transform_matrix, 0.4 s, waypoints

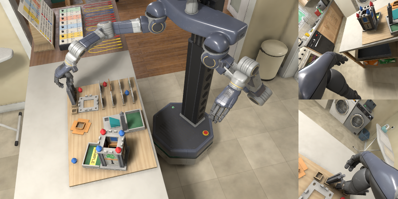R 675 -309 205, -1 0 -100, 87 -49 -1, 34, tips 15 22 124, 23 71 125, 6 71 125, -10 40 66, -22 39 59. L 275 410 279, 0 0 -100, -100 0 0, 96, tips 15 12 123, 21 -106 124, 4 -106 125, -13 -107 122, -28 -104 102. Base. Camera 970 745 1219, -41 -49 -77, -74 67 -3
right matrix: 0.490 0.872 -0.006 0.675 0.872 -0.490 0.002 -0.309 -0.001 -0.006 -1.000 0.205; gripper: 0.034; thumb: 0.015 0.022 0.124; index: 0.023 0.071 0.125; middle: 0.006 0.071 0.125; ring: -0.010 0.040 0.066; little: -0.022 0.039 0.059
left matrix: 0.000 -1.000 -0.002 0.275 -1.000 0.000 -0.001 0.410 0.001 0.002 -1.000 0.279; gripper: 0.096; thumb: 0.015 0.012 0.123; index: 0.021 -0.106 0.124; middle: 0.004 -0.106 0.125; ring: -0.013 -0.107 0.122; little: -0.028 -0.104 0.102
base: 0.000 0.000 0.000

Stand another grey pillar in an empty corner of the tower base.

right matrix: 0.504 0.864 -0.002 0.676 0.864 -0.504 0.003 -0.313 0.002 -0.003 -1.000 0.155; thumb: 0.015 0.023 0.124; index: 0.023 0.071 0.126; little: -0.021 0.039 0.059
left matrix: 0.000 -1.000 -0.002 0.275 -1.000 0.000 -0.001 0.411 0.001 0.002 -1.000 0.279
